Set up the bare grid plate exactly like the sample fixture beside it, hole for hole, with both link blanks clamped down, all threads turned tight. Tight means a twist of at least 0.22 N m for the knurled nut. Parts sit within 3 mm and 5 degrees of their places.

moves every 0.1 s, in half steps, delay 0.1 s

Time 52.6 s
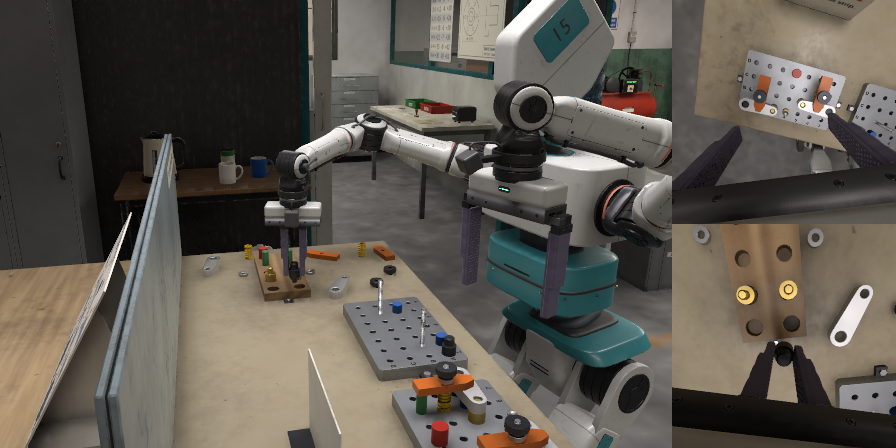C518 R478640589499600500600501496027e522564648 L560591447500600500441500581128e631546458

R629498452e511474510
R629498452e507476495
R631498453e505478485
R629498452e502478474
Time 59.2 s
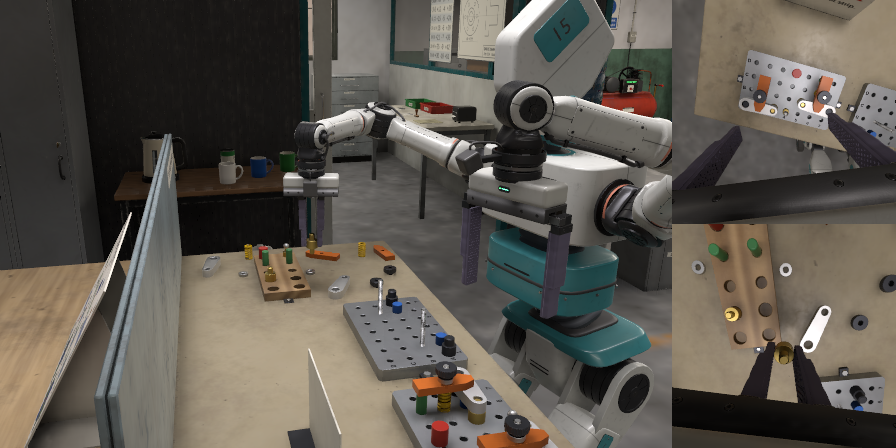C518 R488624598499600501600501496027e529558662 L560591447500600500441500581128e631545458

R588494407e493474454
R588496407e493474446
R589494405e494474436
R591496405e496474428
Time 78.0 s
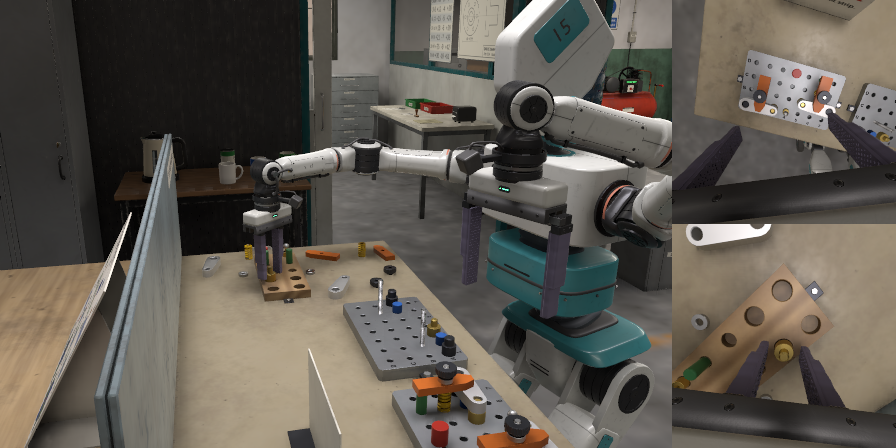C518 R458649608500600499439500420046e520581651 L560591447500600500441500581128e631546458

hold
R500500500500500500466
hold
hold
R500486500
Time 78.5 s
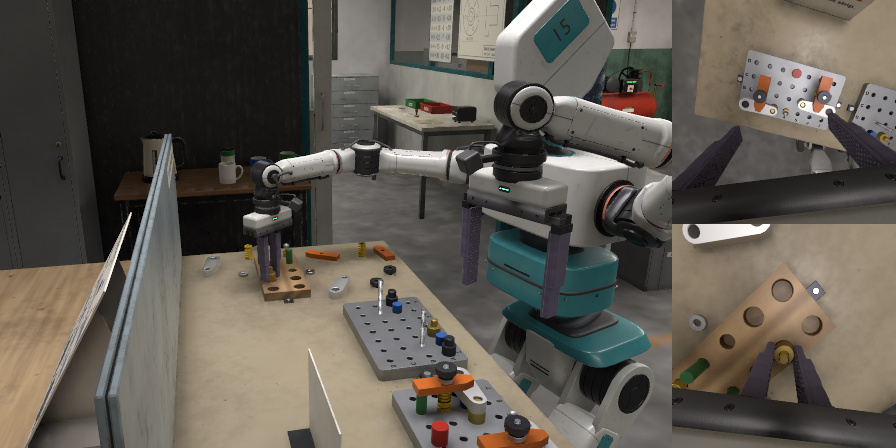C518 R458650608500600499439500420027e520582651 L560591447500600500441500581128e631546458

R500462498
R519452485
R546456465
R574462447
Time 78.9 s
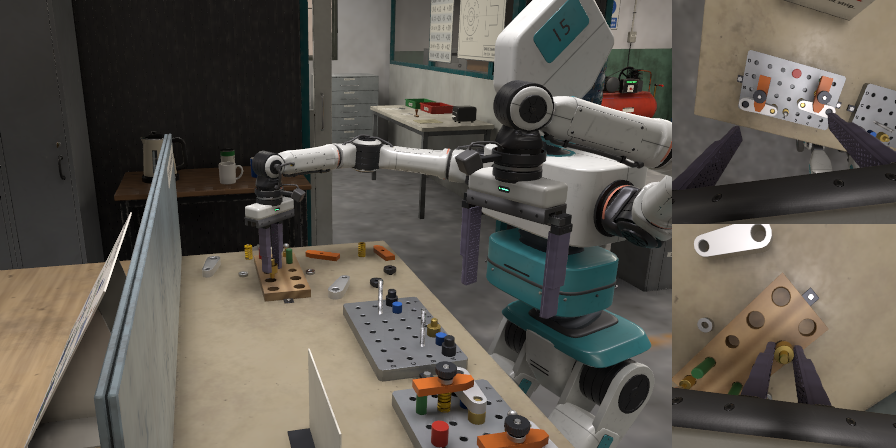C518 R463642605500600499439499420027e521578653 L560591447500600500441500581128e631546458

R592462432
R602462424e504476503
R604460422
R604460422
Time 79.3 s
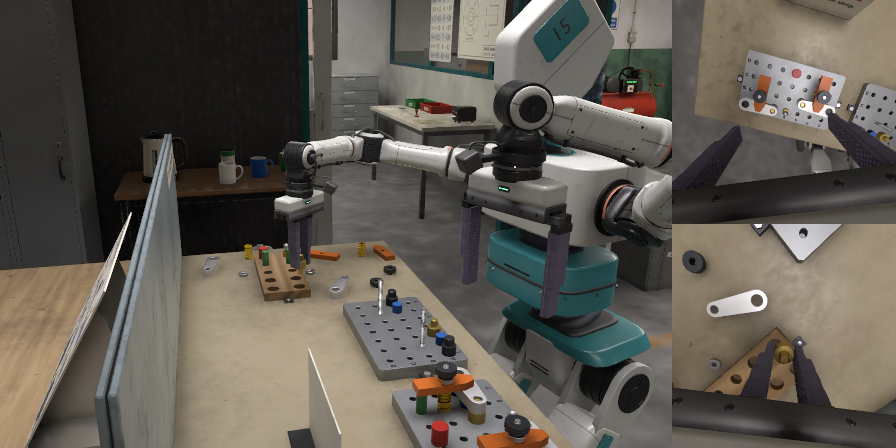C518 R481635591499600500439499420027e522575655 L560591447500600500441500581128e631545458

R604462422
R604460422
R604460422
R604462422e496466439
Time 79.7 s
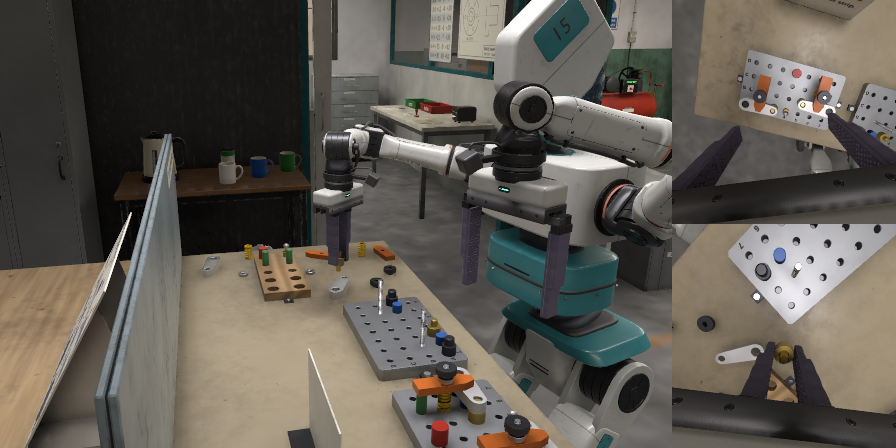C518 R504626574499600500439499421027e521570649 L560591447500600500441500581128e631545458

R604464422
R600480425
R593508430
R574546443
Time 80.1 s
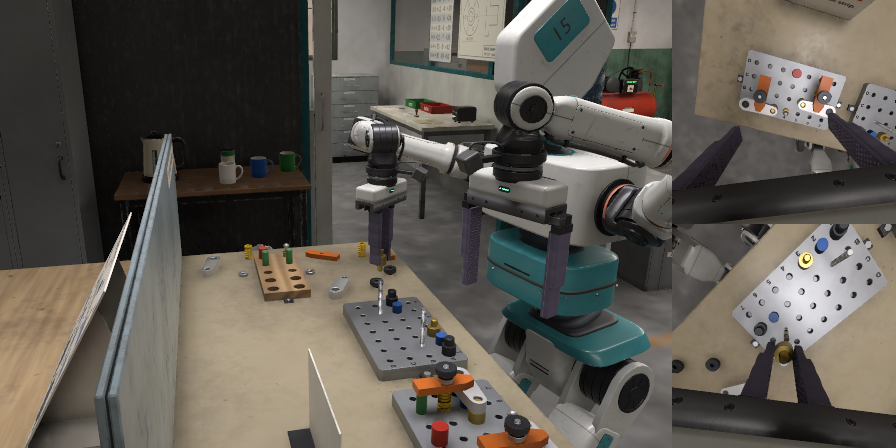C518 R527621558499600500439500421027e520563634 L560591447500600500441500581128e631545458

R551586462
R528596478
R510578491
R502548498
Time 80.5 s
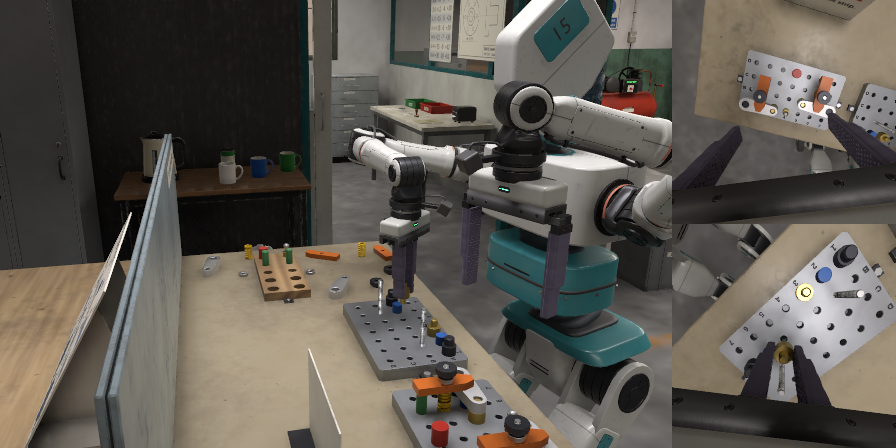C518 R536638550500600500439500421027e519569624 L560591447500600500441500581128e631545458

hold
R500502502
hold
hold
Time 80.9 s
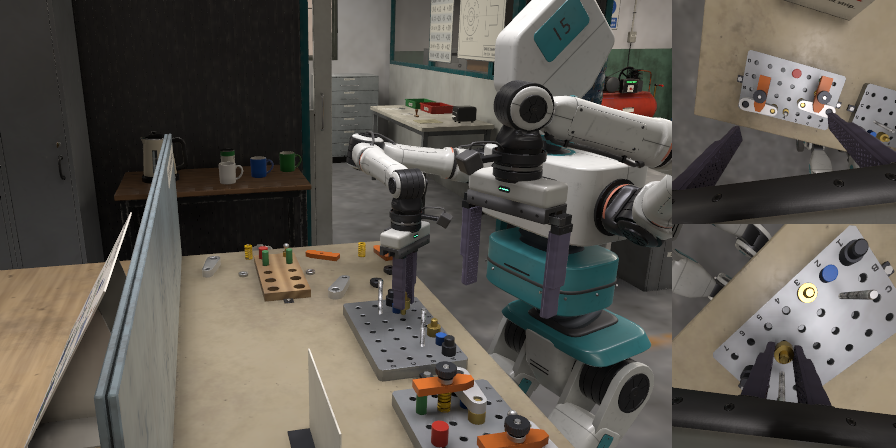C518 R537642550500600499439500420027e519572624 L560591447500600500441500581128e631545458

R498504500
R498512500
R500520500
R500522500
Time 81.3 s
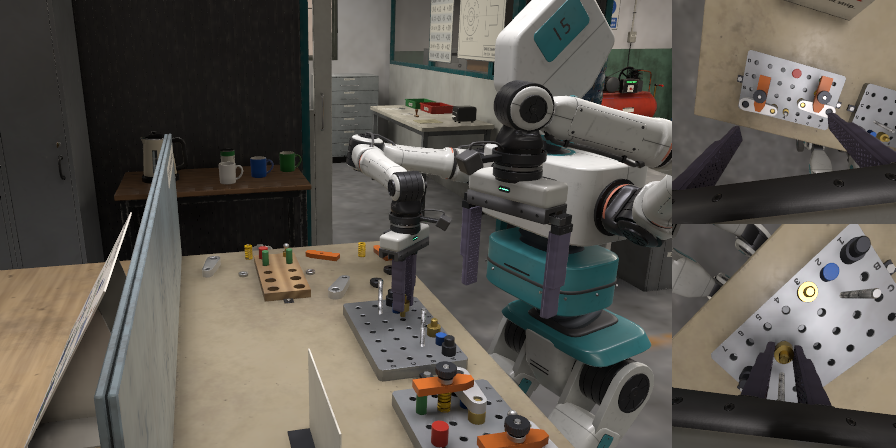C518 R536644550500600499439500421027e519573624 L560591447500600500441500581128e631545458

R500524500
R502522500
R500516500
R500506500
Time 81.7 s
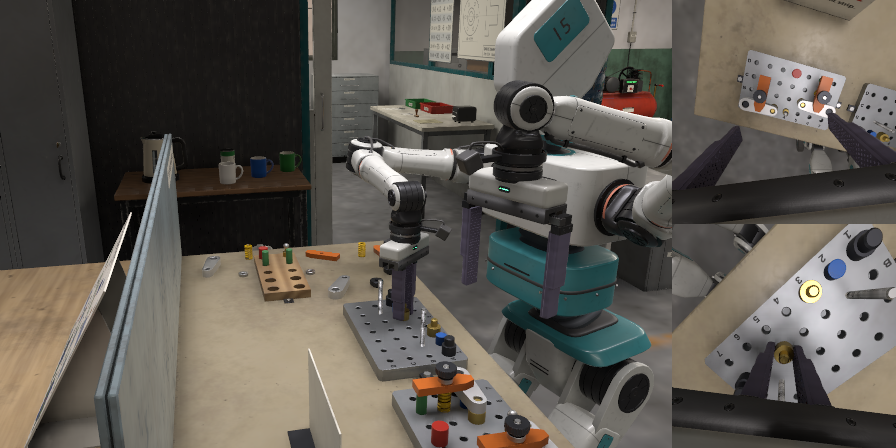C518 R536649550500600499439500420027e518575623 L560591447500600500441500581128e631545458

hold
hold
R500502500500500500510
R500502500500500500509
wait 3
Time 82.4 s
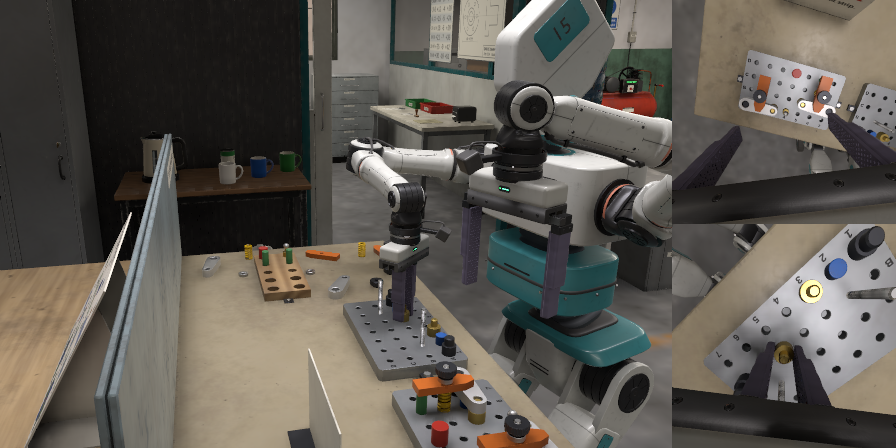C518 R536650550500600499439500420035e518576623 L560591447500600500441500581128e631545458

hold
R500492500
R500466502
R495434505
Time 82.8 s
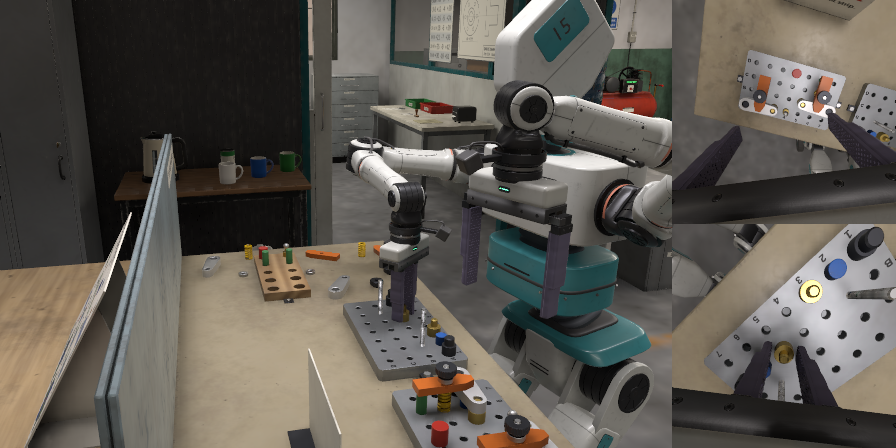C518 R537648550500600499439500420036e518575623 L560591447500600500441500581128e631545458

R485406518
R472394536
R453416561e509460568
R435448585e508484584
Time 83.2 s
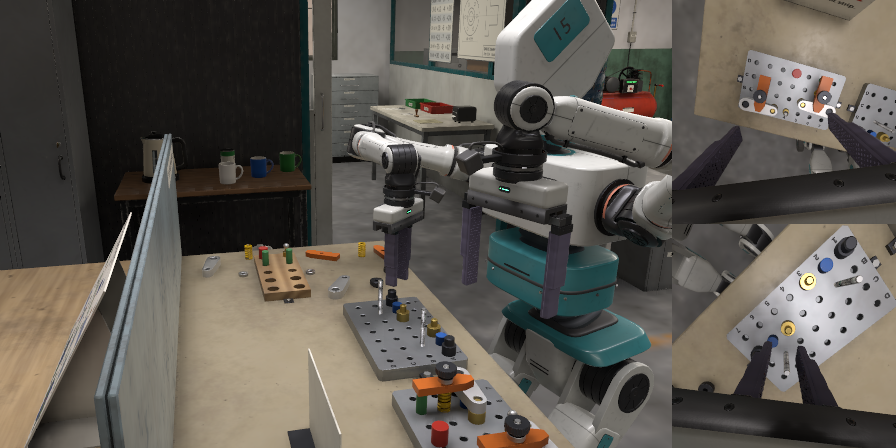C518 R530626558500600499439499420036e520565633 L560591447500600500441500581128e631545458

R425482599e509510595
R422506605e514520598
R420516606
R420516606
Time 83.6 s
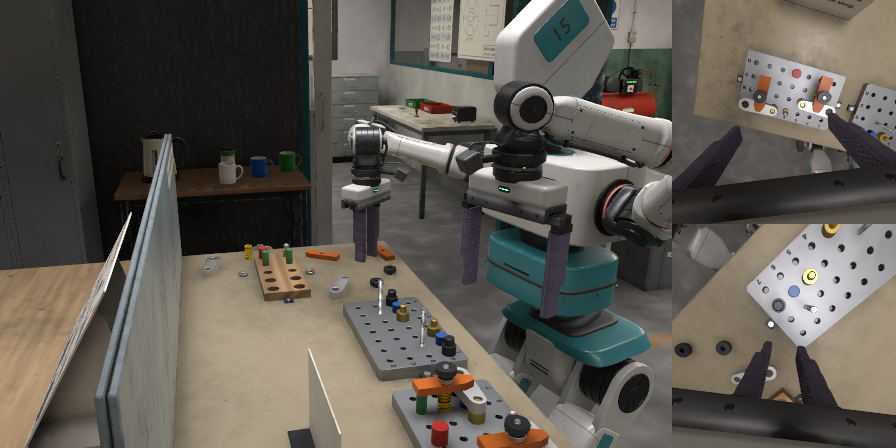C518 R515625578501600499439499420036e522567650 L560591447500600500441500581128e631545458

R420516606
R418516604
R418516604
R420516606
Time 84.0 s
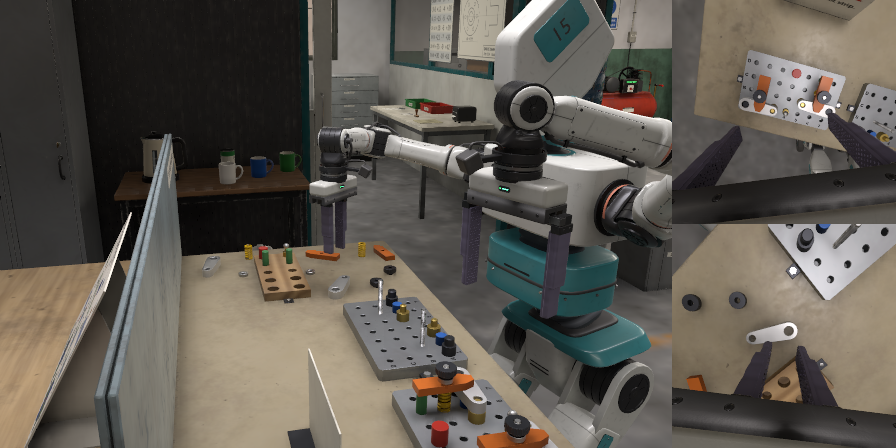C518 R497628601501600499439499420036e527573668 L560591447500600500441500581128e631546458

R420516606e522506536
R420514604
R420514602
R426518595
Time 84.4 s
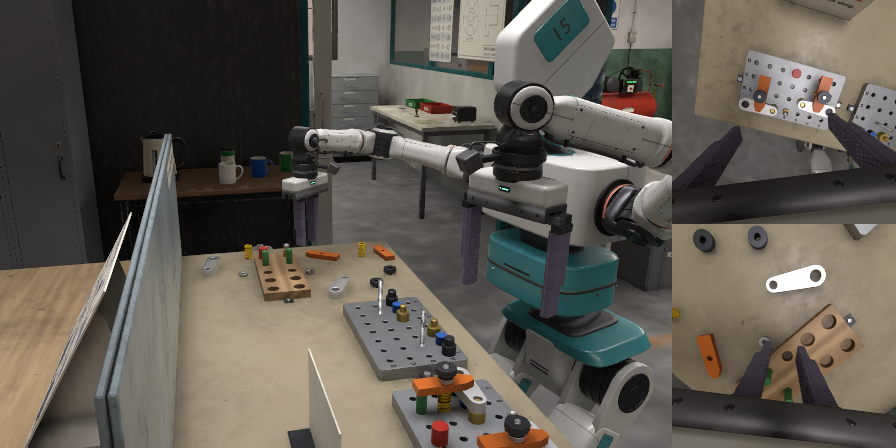C518 R479632625501600499439500420036e532576676 L560591447500600500441500581128e631545458

R444524572
R464526545
R481516519
hold
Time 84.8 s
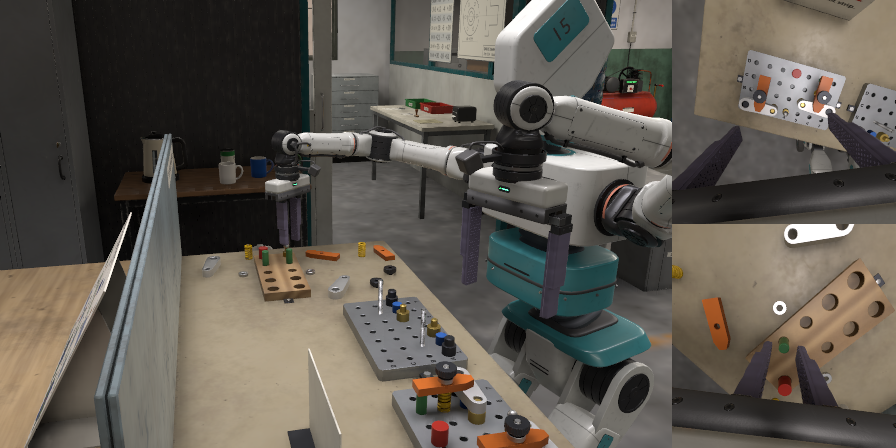C518 R469637639501600499439500420036e533578677 L560591447500600500441500581128e631545458

hold
hold
R500516500
R498534500
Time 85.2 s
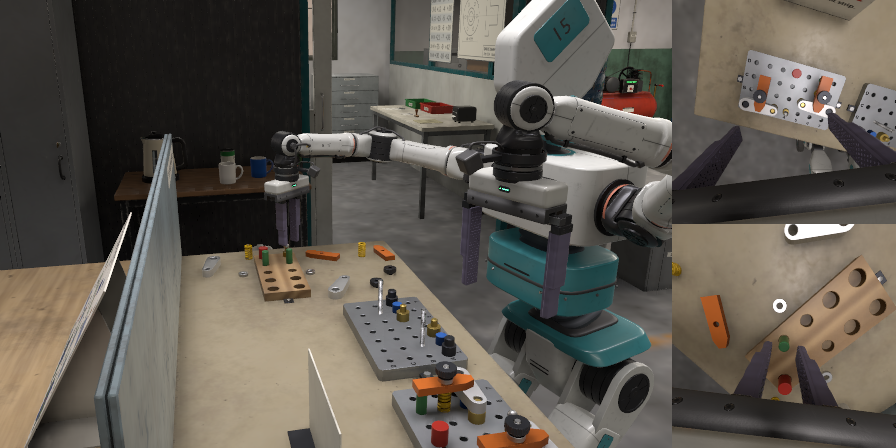C518 R468637639500600499439500420036e533578677 L560591447500600500441500581128e631545458

R498540500
R500534500
R500528500
R500522500500500500464
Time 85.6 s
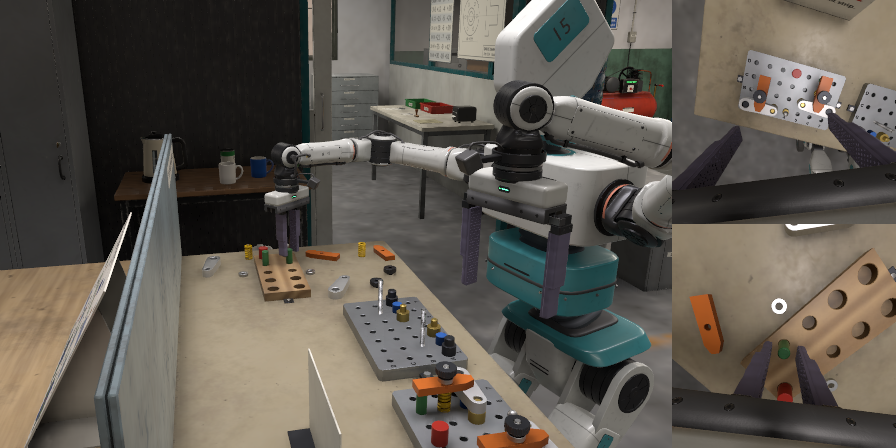C518 R468645639500600499439500420036e533580677 L560591447500600500441500581128e631545458

R500512500
hold
hold
hold
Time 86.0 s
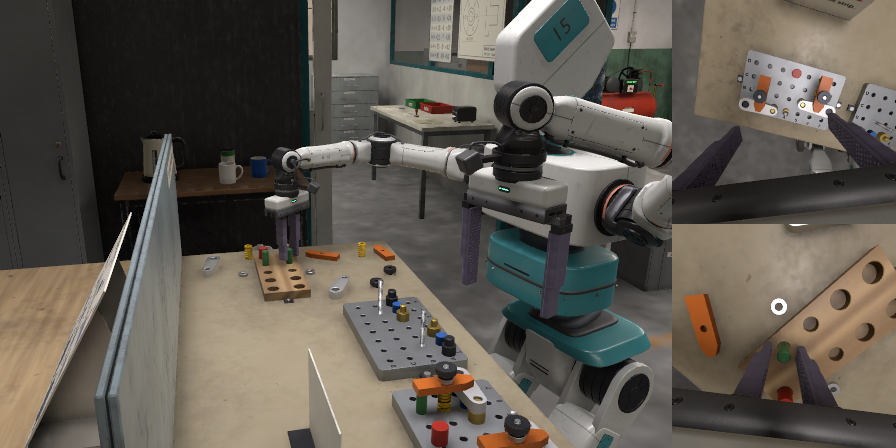C518 R468648639500600500439500420031e533581677 L560591447500600500441500581128e631545458

hold
R500496500
R500478500
R503456494
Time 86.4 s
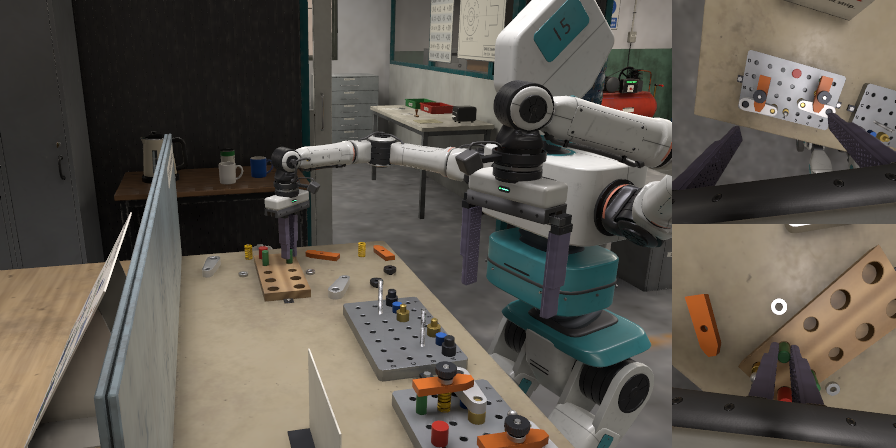C518 R468647639500600500439500420017e533581677 L560591447500600500441500581128e631545458

R512454474
R527464450
R541478422e494488489
R553490401500500500500e487486480
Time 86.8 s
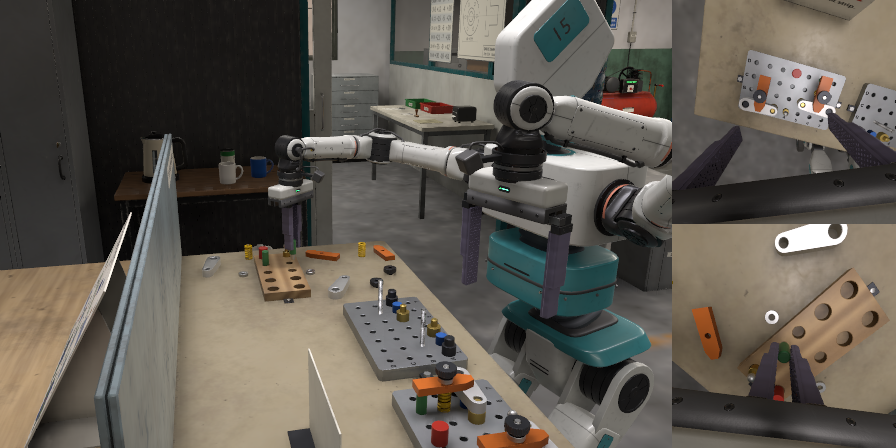C518 R472638631500600500439500421017e532579677 L560591447500600500441500581128e631545458

R559496390
R561498388
R561498388
R561498390
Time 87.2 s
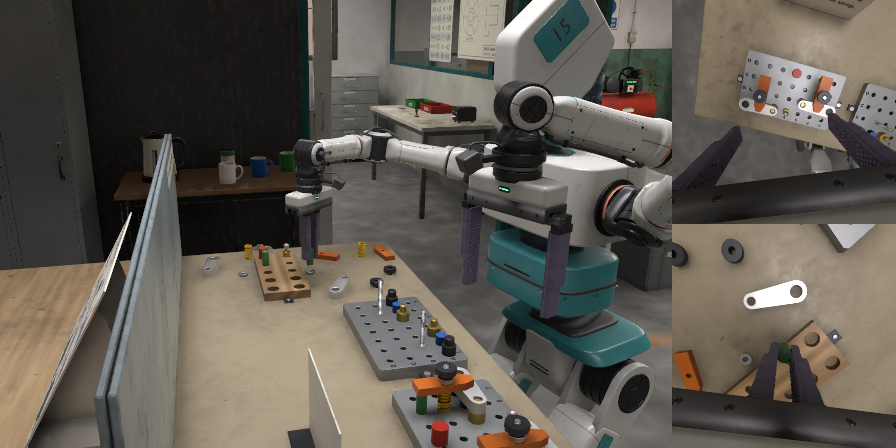C518 R485637607499600500439500421017e528577670 L560591447500600500441500581128e631546458

R559500390
R559500388e473488431
R559498388e475486421
R559498390e479486418
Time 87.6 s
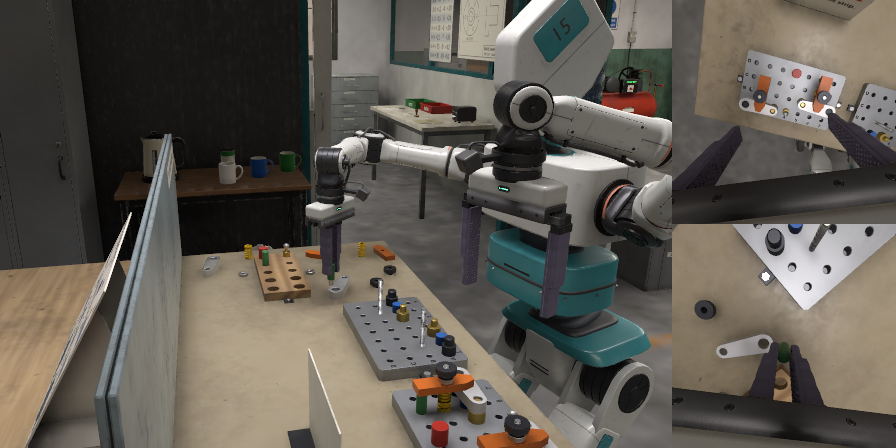C518 R500637579500600500439500421017e521574652 L560591447500600500441500581128e631545458

R559500390
R559498390
R559498390
R559498388
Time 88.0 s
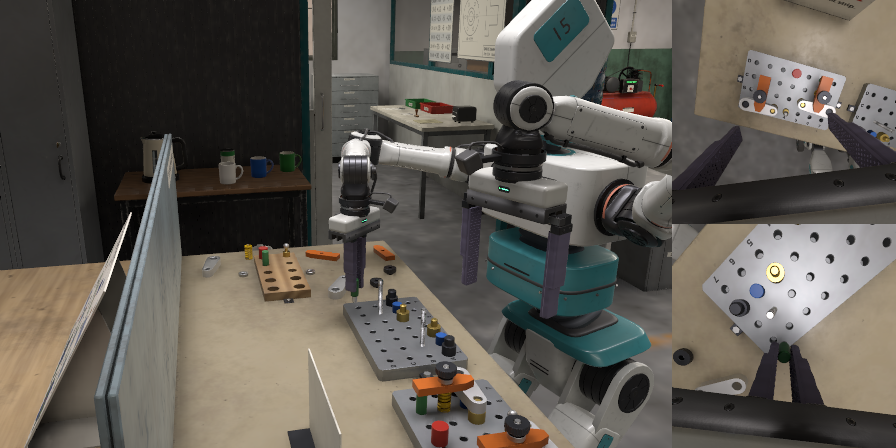C518 R512637558500600500439500421017e518572636 L560591447500600500441500581128e631545458

R559498388
R559498390
R558500394
R553502399
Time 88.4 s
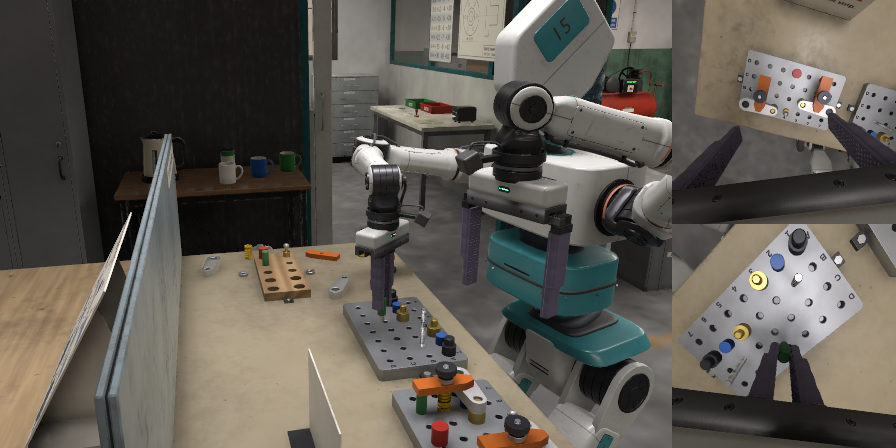C518 R525637533500600500439500421017e521572611 L560591447500600500441500581128e631545458

R539510423
R524518453
R510514479
hold
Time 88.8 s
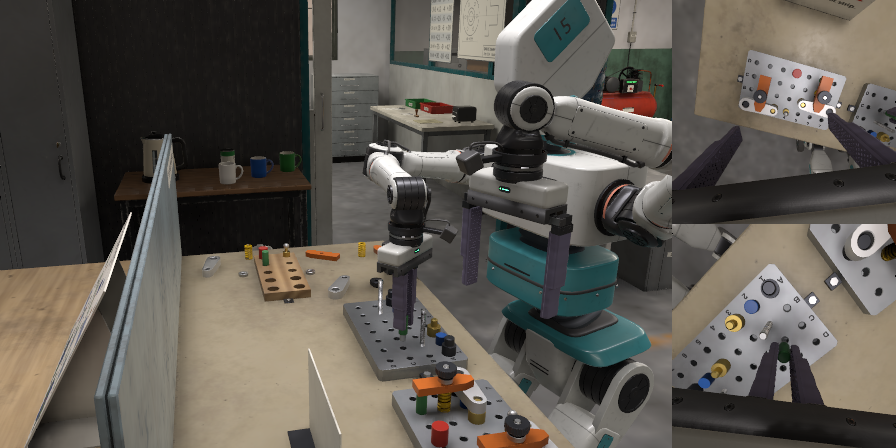C518 R533639519500600500439500420017e527573594 L560591447500600500441500581128e631545458

hold
hold
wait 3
R500500502
hold
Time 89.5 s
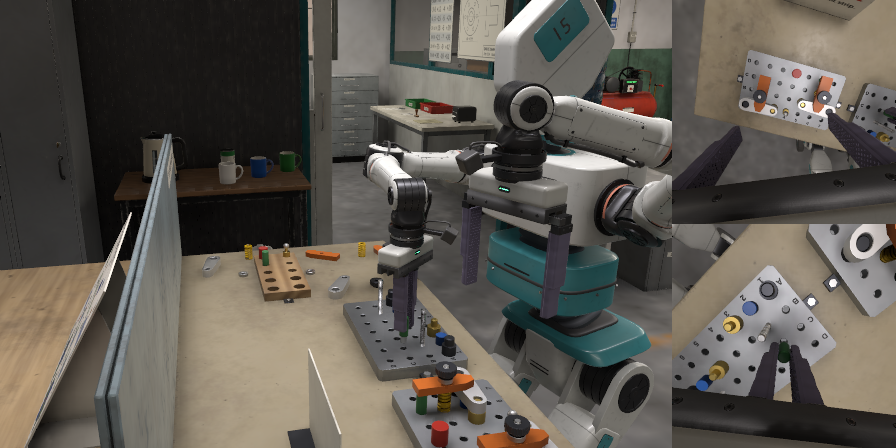C518 R533640519500600499439500420017e528573594 L560591447500600500441500581128e631545458

hold
hold
R500508500
R500516500
R500522498
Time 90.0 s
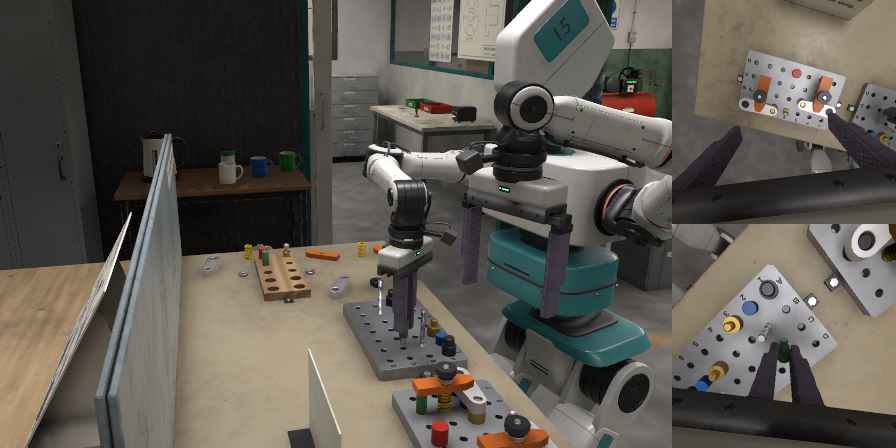C518 R533641519500600500439500421017e527573594 L560591447500600500441500581128e631545458

R500524498
R500524500
R500520500
R500512500
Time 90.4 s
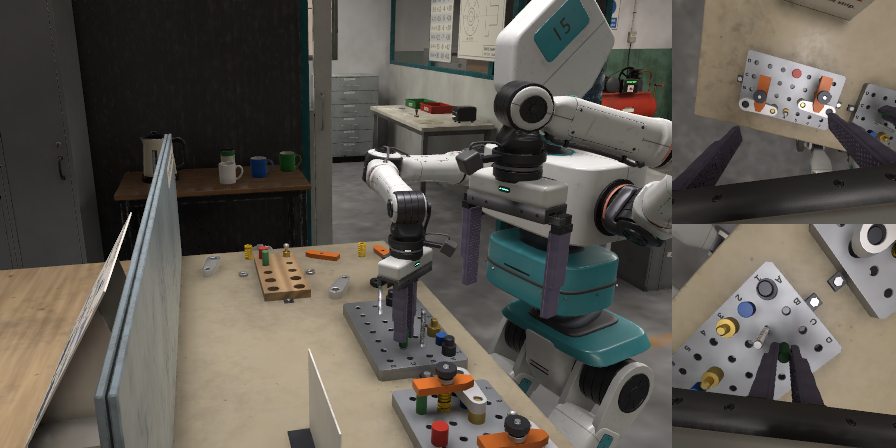C518 R533646519500600500439500420017e527576594 L560591447500600500441500581128e631545458

hold
hold
R500502500500500500510
R500502500500500500509
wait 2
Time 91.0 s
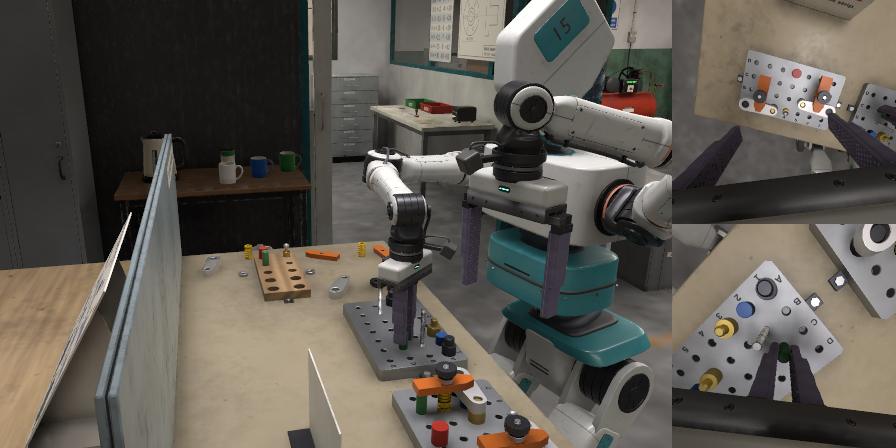C518 R533647519500600499439500421017e527577594 L560591447500600500441500581128e631545458

hold
hold
R500484500
R500456500
R497442506500500500510
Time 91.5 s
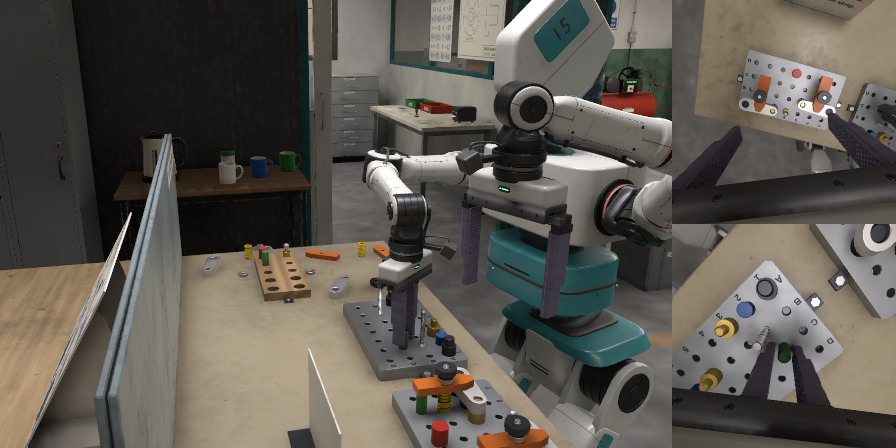C518 R533646519500600499439500420026e527576594 L560591447500600500441500581128e631545458

R490446514
R473462540
R451482573
R433494596
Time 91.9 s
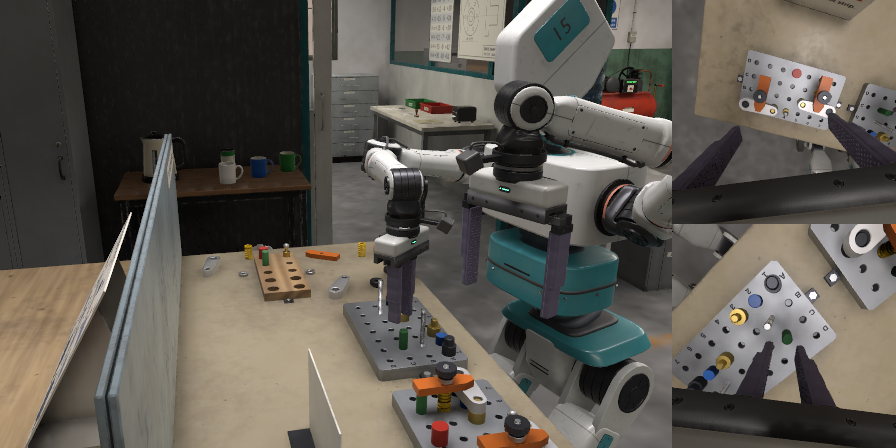C518 R530635523500600499439499420036e526571599 L560591446500600500441500581128e631545458

R426498607
R425500611
R425500611
R423500611
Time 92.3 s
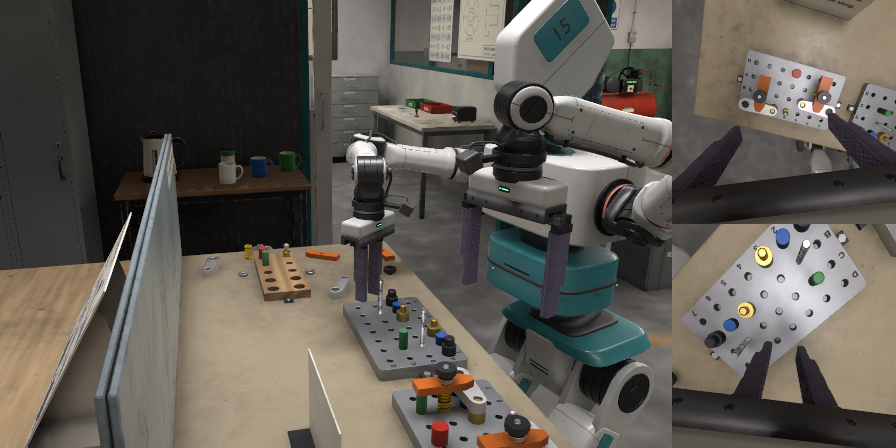C518 R514634546500600499439499420036e519571622 L560591447500600500441500581128e631545458

R423500611
R425500611
R425500611e513500579
R423500611
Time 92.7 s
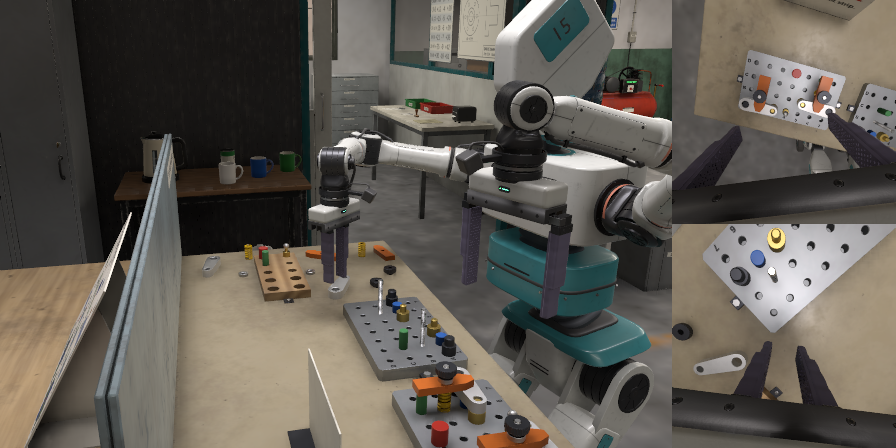C518 R497634571500600499439499420036e519573643 L560591447500600500441500581128e631545458

R423500611
R423500611
R425500611
R425500611
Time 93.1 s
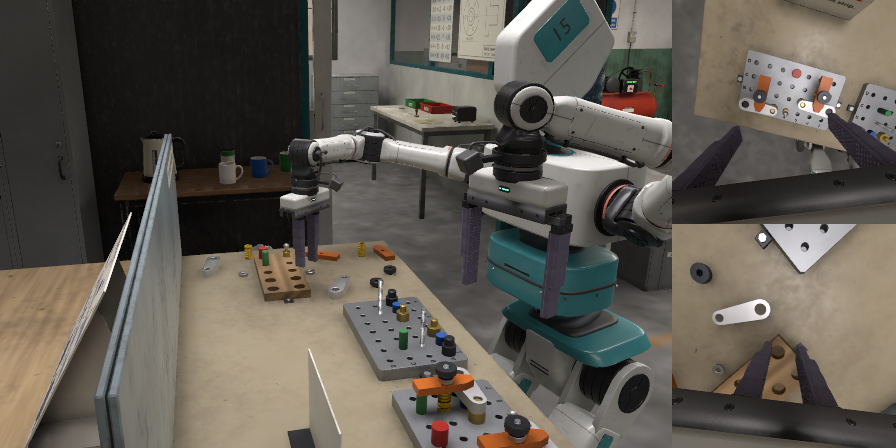C518 R480634595500600499439499420036e523575657 L560591447500600500441500581128e631546458

R423500611
R423500609
R426502607
R436506591
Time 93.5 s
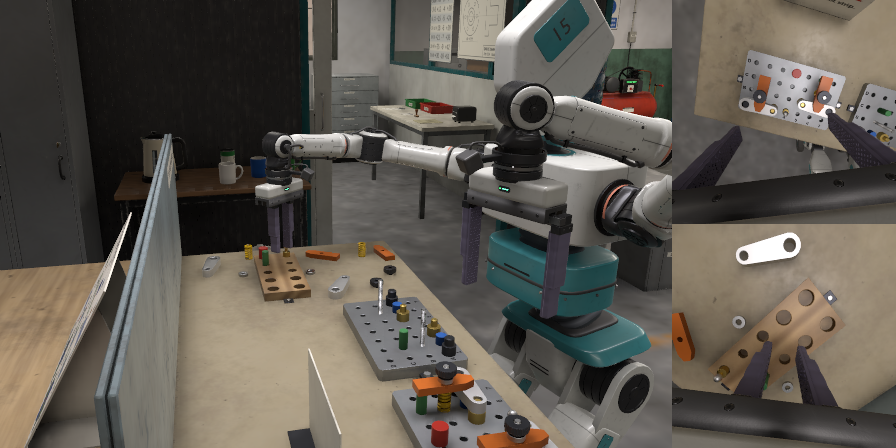C518 R463634620501600499439500420036e524576663 L560591447500600500441500581128e631546458

R455516564
R474518534
R488510512
R496500501
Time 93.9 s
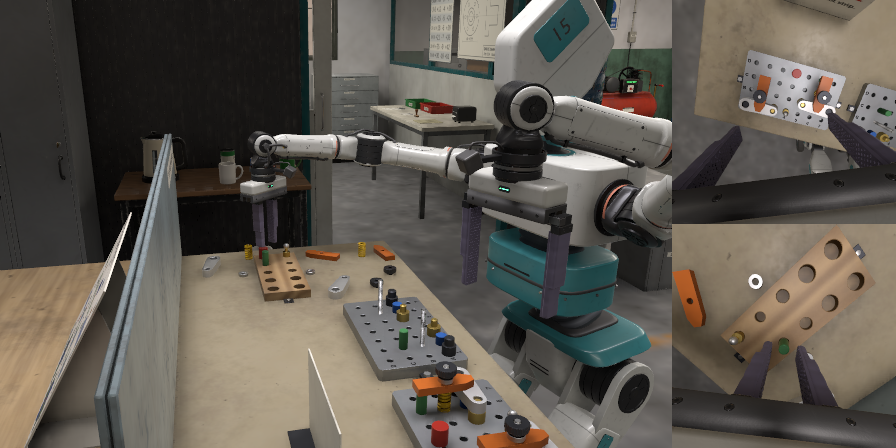C518 R453637635501600499439500420036e523577660 L560591447500600500441500581128e631546458

hold
hold
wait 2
R500500498
hold
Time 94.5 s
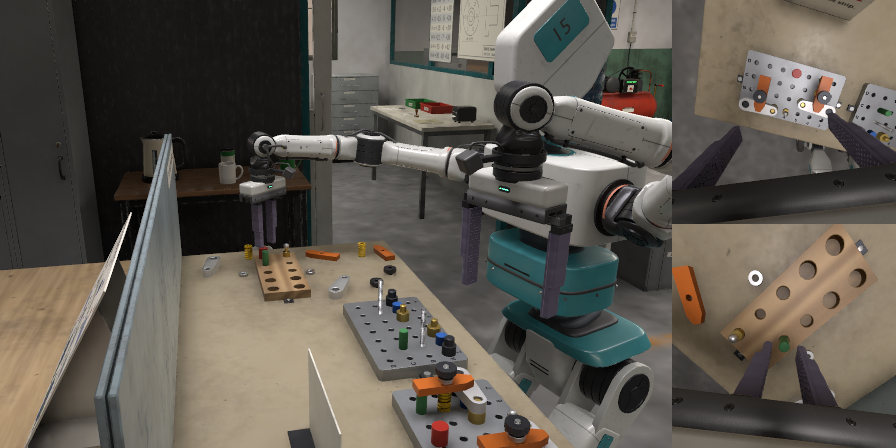C518 R453637635500600500439500420036e523577660 L560591447500600500441500581128e631546458

R500500498
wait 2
R498518500
R496534501
R498540502
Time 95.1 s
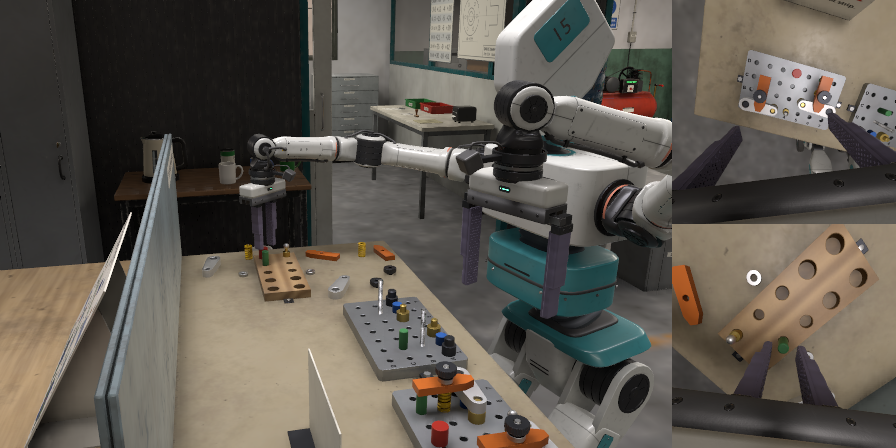C518 R452639635500600500439500420036e523578660 L560591447500600500441500581128e631545458

R500536500
R500528500
R500522500500500500464
R500512500
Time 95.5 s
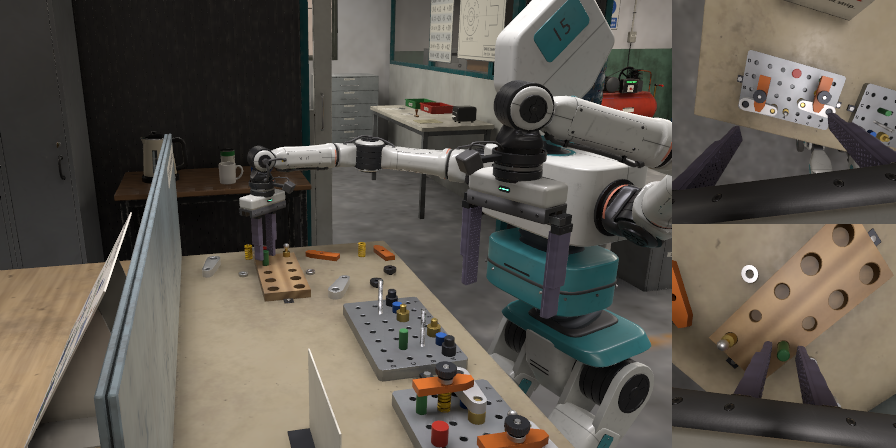C518 R452647635500600499439500421036e523581660 L560591447500600500441500581128e631546458

hold
R500500500
hold
hold
R500496500
